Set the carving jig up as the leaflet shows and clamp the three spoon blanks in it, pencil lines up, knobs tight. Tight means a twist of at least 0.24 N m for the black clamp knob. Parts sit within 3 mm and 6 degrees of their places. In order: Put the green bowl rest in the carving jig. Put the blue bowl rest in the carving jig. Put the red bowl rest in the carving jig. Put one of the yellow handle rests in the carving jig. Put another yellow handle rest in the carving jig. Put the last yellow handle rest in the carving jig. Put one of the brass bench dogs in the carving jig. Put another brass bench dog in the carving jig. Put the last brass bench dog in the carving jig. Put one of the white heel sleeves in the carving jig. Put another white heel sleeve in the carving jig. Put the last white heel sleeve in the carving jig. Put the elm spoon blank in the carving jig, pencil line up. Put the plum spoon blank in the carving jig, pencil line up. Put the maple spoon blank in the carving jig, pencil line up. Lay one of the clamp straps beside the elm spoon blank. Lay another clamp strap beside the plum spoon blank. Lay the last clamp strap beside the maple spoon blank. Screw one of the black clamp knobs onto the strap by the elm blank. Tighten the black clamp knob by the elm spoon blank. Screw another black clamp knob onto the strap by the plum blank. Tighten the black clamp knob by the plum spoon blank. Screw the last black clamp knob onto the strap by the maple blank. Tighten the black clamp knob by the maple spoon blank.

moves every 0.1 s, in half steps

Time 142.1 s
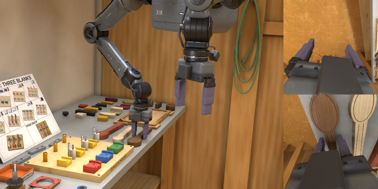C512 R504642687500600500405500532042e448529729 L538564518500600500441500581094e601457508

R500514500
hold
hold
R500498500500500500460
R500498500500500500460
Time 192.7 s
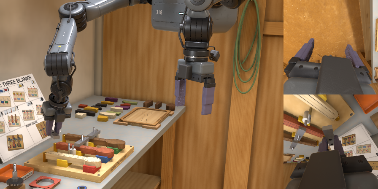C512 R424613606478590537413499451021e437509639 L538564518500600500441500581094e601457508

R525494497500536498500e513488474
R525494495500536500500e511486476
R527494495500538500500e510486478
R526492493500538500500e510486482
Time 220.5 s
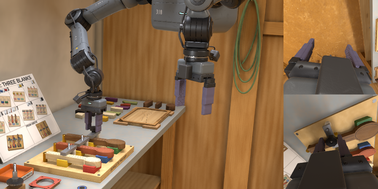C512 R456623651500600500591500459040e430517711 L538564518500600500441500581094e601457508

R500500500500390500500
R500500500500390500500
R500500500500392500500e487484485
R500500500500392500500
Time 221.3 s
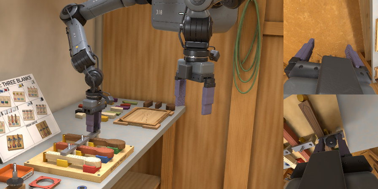C512 R456623651499600499545501589040e426511706 L538564518500600500441500581094e601457508

hold
R500500500500500500460
hold
hold
hold
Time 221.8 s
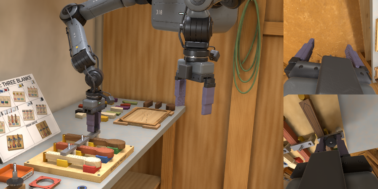C512 R456623651500600500544501590033e426511706 L538564518500600500441500581094e601457508

hold
hold
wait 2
R498500500500548500500
R498500500500594500500
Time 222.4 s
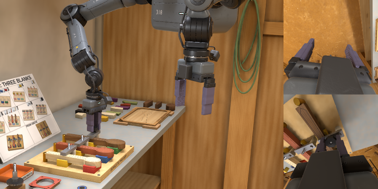C512 R456623651499600500565501576032e426512707 L538564518500600500441500581094e601457508

R498500500500608500500
R498500500500608500500e508510510
R498500500500610500500
R498500500500612500500
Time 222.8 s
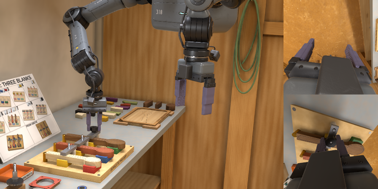C512 R456623651499600500600501504032e429515710 L538564518500600500441500581094e601457508

R498500500500610500500
R498500500498610500500
R498500500498610500500
R496500499500610500500e506508509
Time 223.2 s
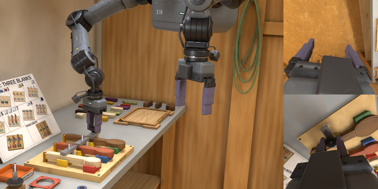C512 R456623651500600500570500429032e431518712 L538564518500600500441500581094e601457508

R496500499498610500500
R496500499498610500500
R496500499500610500500
R496500499500610500500
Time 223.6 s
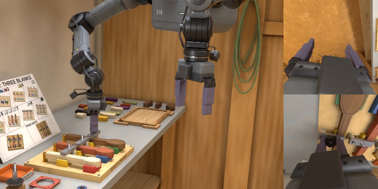C512 R456623651500600500504500400032e434521714 L538564518500600500441500581094e601457508

R496500501500610502500
R496500501500612502500e508508510
R496500501500612502500
R496500501500610502500
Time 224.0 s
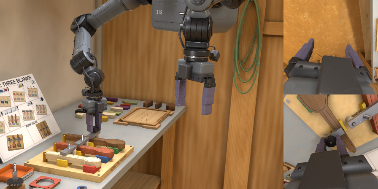C512 R456623651500600500428500430032e436523716 L538564518500600500441500581094e601457508

R496500501500610502500
R498500502500610502500
R498500502500610502500
R498500502500610502500e509508508
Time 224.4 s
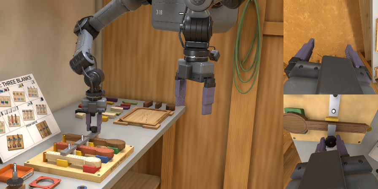C512 R456623651500600500401500517032e439526718 L538564518500600500441500581094e601457508

R498500502500610502500
R498500502500610500500
R498500502500610500500
R498500502500602500515
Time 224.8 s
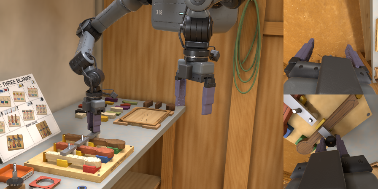C512 R456623651500600500446500584032e442529720 L538564518500600500441500581094e601457508

R500500502500564500508
hold
hold
hold
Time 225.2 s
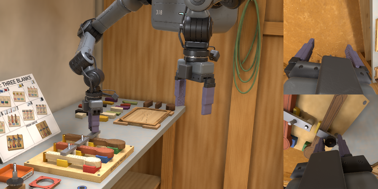C512 R456623651500600500462500593040e443529721 L538564518500600500441500581094e601457508

R500500498500500500500
hold
R500500500
hold
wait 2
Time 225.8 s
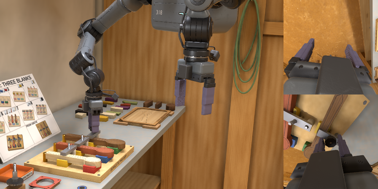C512 R456623651500600500462500593040e443530721 L538564518500600500441500581094e601457508

R500500500500454500500
R500500500500406500500e485486491
R500500500500390500500
R500500500500390500500
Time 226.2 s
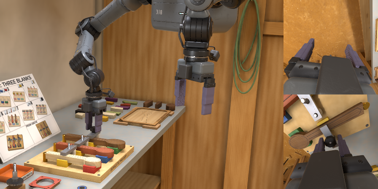C512 R456624651500600500413500550040e441527719 L538564518500600500441500581094e601457508

R500500500500392500500
R500500498500392500500
R500500500500390500500e484486489
R500500500500390500500
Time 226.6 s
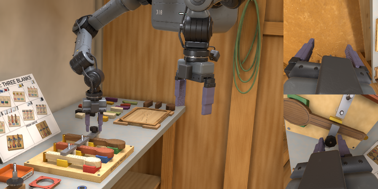C512 R456624651500600500405500469040e438525718 L538564518500600500441500581094e601457508

R498498500500390500500
R500500500500390500500
R500500500500390500500
R500500500500390500500
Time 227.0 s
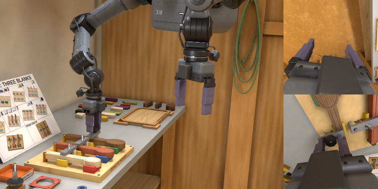C512 R456623651500600500459500409040e435523716 L538564518500600500441500581094e601457508

R500500500500390500500e486484489
R502500500500390500500
R500500500500390500500
R500500500500390500500
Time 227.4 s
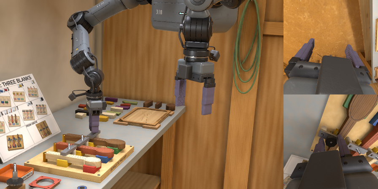C512 R456624651500600500530500405040e433520714 L538564518500600500441500581094e601457508

R498500500500390500500
R500500500500390500500
R500500500500390500500e486484487
R500500500500390500500
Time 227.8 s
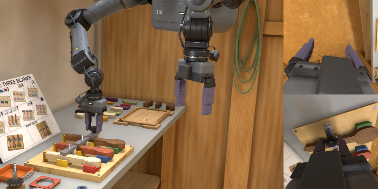C512 R456624651499600500595501469040e430517711 L538564518500600500441500581094e601457508

R500498500500390500500
R502500500500390500500
R500500500500390500500
R500500500500392500500
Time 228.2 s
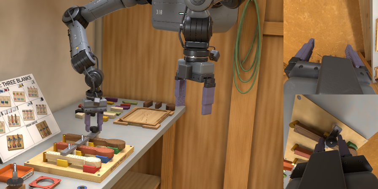C512 R456624651499600500587501550040e428514709 L538564518500600500441500581094e601457508

R500500500500390500500e487482481
R500500500500398498500
R498498500500436500500
hold
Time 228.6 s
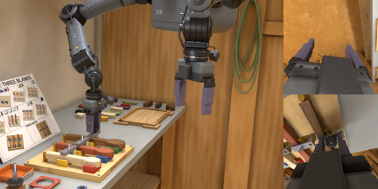C512 R456623651499600500544501590040e426511706 L538564518500600500441500581094e601457508

R502500500
R500500500500500500460
R500500500
hold
hold
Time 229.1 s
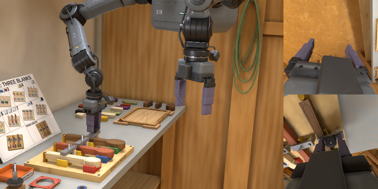C512 R456623651499600500544501590034e426511706 L538564518500600500441500581094e601457508

hold
hold
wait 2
R500500500500548500500
R500500500500594500500
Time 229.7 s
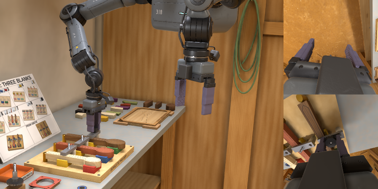C512 R456623651499600500556501583033e426512707 L538564518500600500441500581094e601457508

R500500500500608500500
R500500500500608500500
R498500498500610500500
R498500498500610500500
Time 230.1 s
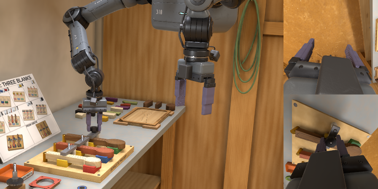C512 R456623651499600500599501515033e429515710 L538564518500600500441500581094e601457508

R498500498498610500500e508510510
R498500498498612500500
R496500497498610500500
R496500497498610500500
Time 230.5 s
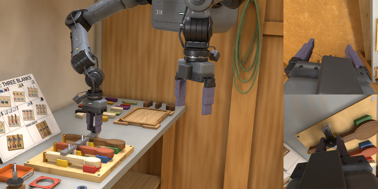C512 R456624651500600500577500437033e431518712 L538564518500600500441500581094e601457508

R496500499498612500500
R496500499498610500500
R496500499500610500500e509508508
R496500499500610500500
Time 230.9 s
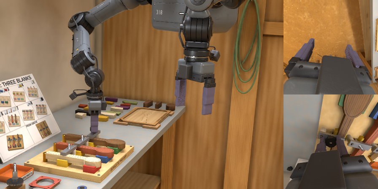C512 R457624651500600500504500400033e434521714 L538564518500600500441500581094e601457508

R496500501500610500500
R496500501500610502500
R496500501500610502500
R496500501500610500500
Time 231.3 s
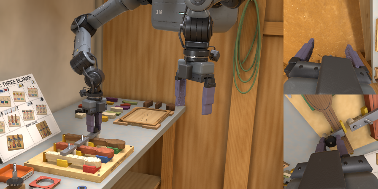C512 R456624651500600500429500430033e436524716 L538564518500600500441500581094e601457508

R495500503500610500500e509508508
R495500503500610502500
R497500504500610500500
R497500504500610500500
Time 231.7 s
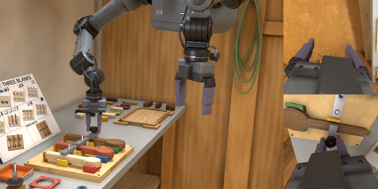C512 R456624650500600500400500495033e439526718 L538564518500600500441500581094e601457508

R497500504500610500500
R497500504500610500500e511508506
R499500504500610500500
R500500502500602500514
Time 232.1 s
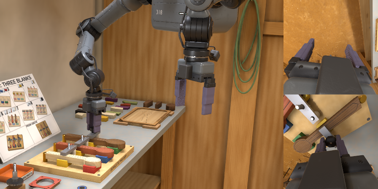C512 R456624651500600500438500578033e442528720 L538564518500600500441500581094e601457508

R500500502500564500507
hold
hold
R500500500500500500500
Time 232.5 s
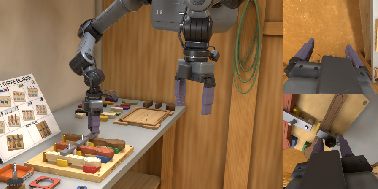C512 R456624651500600500462500593047e443530721 L538564518500600500441500581094e601457508

hold
hold
hold
hold
R500500500500454500500
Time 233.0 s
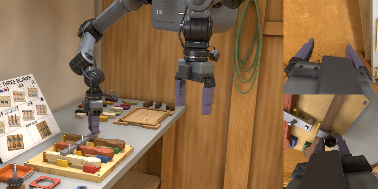C512 R456624651500600500458500591040e443530720 L538564518500600500441500581094e601457508

R500500500500406500500
R500500500500392500500e483484491
R500500500500390500500
R500500500500390500500
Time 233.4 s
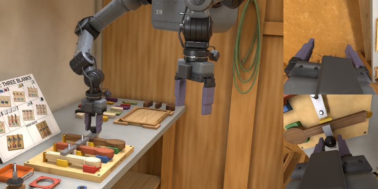C512 R456624651500600500405500531040e440527719 L538564518500600500441500581094e601457508

R502500500500390500500
R500500500500390500500
R500500500500390500500
R500500500500390500500e484486489
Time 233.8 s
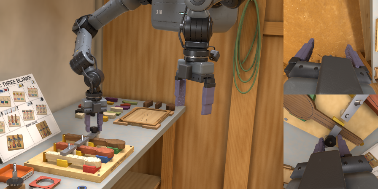C512 R456624651500600500413500450040e438525718 L538564518500600500441500581094e601457508

R500500500500392500500
R498500500500392502500
R500500500500390500500
R500500500500390500500
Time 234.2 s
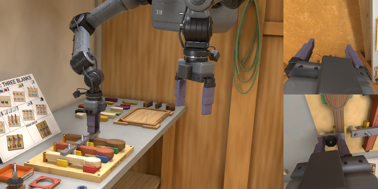C512 R456624651500600500479500402040e435522716 L538564518500600500441500581094e601457508

R500500500500390500500
R500500500500390500500e486484487
R500498500500390500500
R500498500500390502500
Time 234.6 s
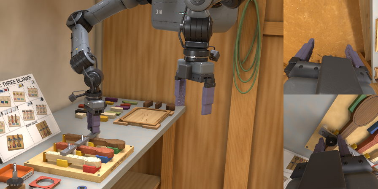C512 R456624651500600500559500419040e432519713 L538564518500600500441500581094e601457508

R502500500500390500500
R500500500500390500500
R498500500500390500500
R500500500500390500500e485484483
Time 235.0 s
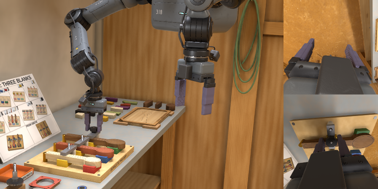C512 R456624651500600500599500489040e430517711 L538564518500600500441500581094e601457508

R500500500500390500500
R500500500500390500500
R502500500500392500500
R500500500500392500500
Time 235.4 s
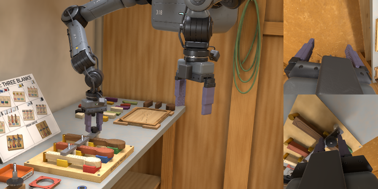C512 R456624651500600500575501566040e427513708 L538564518500600500441500581094e601457508

R500500500500398500500
R500500500500436500500
R500500500500478500500
hold
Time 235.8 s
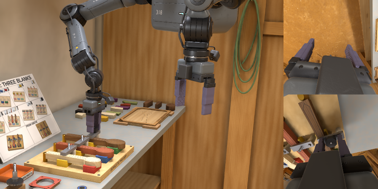C512 R456624651500600500544501590040e426512706 L538564518500600500441500581094e601457508

R500500500500500500460
hold
hold
hold
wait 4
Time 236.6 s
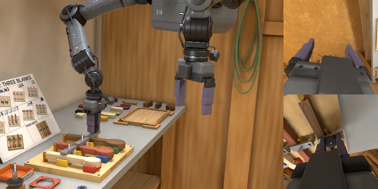C512 R456624651500600500544501590033e426512706 L538564518500600500441500581094e601457508

R500500500500546500500
R500500500500594500500e507508507
R500500500500610500500
R500500500500608500500
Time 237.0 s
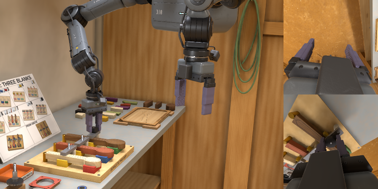C512 R456624651499600500585501553033e427513708 L538564518500600500441500581094e601457508

R498500498500610500500
R498500498500610500500
R498500498500610500500
R498500498500610500500
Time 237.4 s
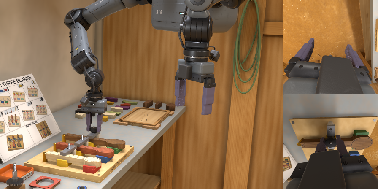C512 R456624651499600500596501473033e430517711 L538564518500600500441500581094e601457508

R496500497498610500500
R496500499498610500500e508508510
R496500499498610500500
R496500499500610500500
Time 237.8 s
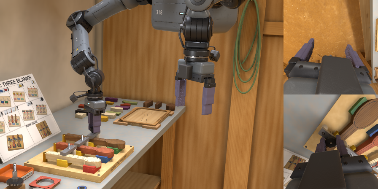C512 R457624651500600500545500411033e432519713 L538564518500600500441500581094e601457508

R496500499500612500500
R496500499500612502500
R496500501500610502500
R496500501500610502500
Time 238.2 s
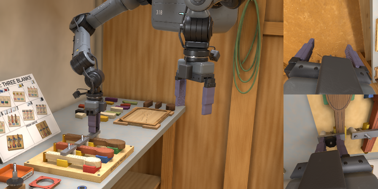C512 R457624651500600500463500407033e435523716 L538564518500600500441500581094e601457508

R496500501500610502500e509506508
R496500501500610502500
R496500501500610500500
R495500503500608500500
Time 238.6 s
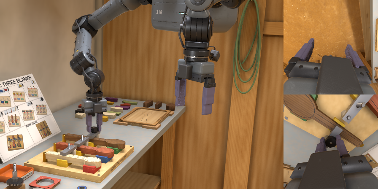C512 R456624651500600500406500465033e438525717 L538564518500600500441500581094e601457508

R497500504500610502500
R497500504500610500500
R497500504500610500500e509508506
R497500504500610500500
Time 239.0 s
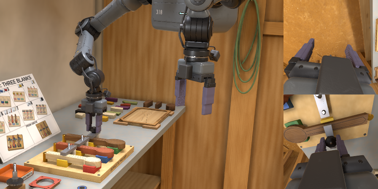C512 R456624651500600500411500545033e440527719 L538564518500600500441500581094e601457508

R500500502500612500500
R500500502500606500500
R498500502500566500500
R500500502500524500500
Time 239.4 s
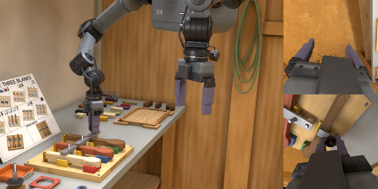C512 R456624651500600500459500591033e443530721 L538564518500600500441500581094e601457508

hold
hold
R498500502500502500515
R498500502500502500508
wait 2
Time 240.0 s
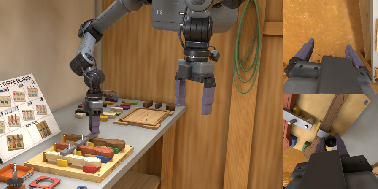C512 R456624651500600500461500592033e443530721 L538564518500600500441500581094e601457508

hold
hold
R502496498
R500480498
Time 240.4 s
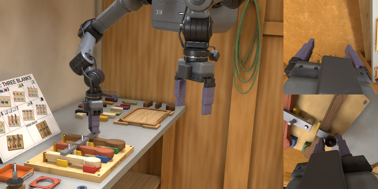C512 R456623651500600500462500593040e443530721 L538564518500600500441500581094e601457508

R502460500
R516444511502494500500
R532438525502486500507e481468515
R530450555500480500500e490448543
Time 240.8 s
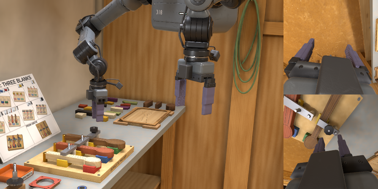C512 R460611655499600499456500590040e441525722 L538564518500600500441500581094e601457508

R516470585500478500500
R491486598500476498500
R462494592500476498500
R440500588500476500500
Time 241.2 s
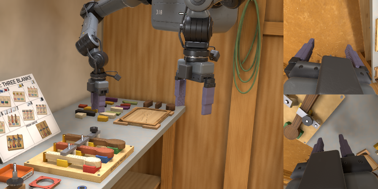C512 R456608675500600500440500580047e443508740 L538564518500600500441500581094e601457508

R431504582500476500500
R426504577500476500500
R423506573500476500500
R421510572500476500500
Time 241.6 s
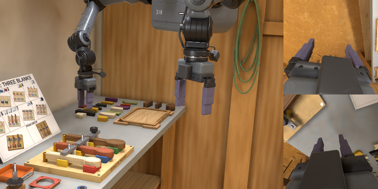C512 R440610692500600500427500568047e446492748 L538564518500600500441500581094e601457508

R419512570500476500500
R418514565500474500500
R418514564500474500500
R416516563500476502500
